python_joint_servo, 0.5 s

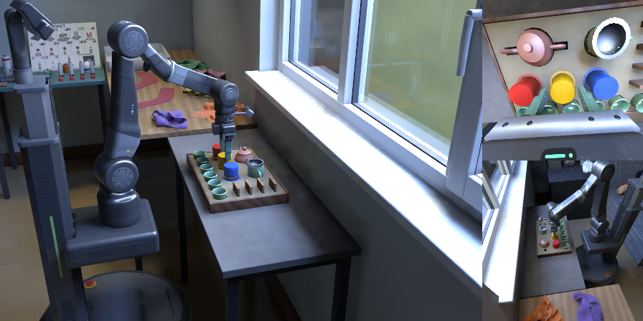R joints -16 18 99 0 64 17, 446 42 832, 0 0 -100, -2 -100 0, 61. Torso joints 253. Base. Camera 5 -1598 1584, 26 87 -42, 96 -29 0
arm.servo_j([-0.277, 0.306, 1.719, -0.001, 1.117, 0.300])
arm.gripper.move(0.061)
torso.move(0.253)
base.move(0.000, 0.000, 0.000)

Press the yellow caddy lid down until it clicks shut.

arm.servo_j([-0.279, 0.296, 1.713, -0.002, 1.132, 0.302])
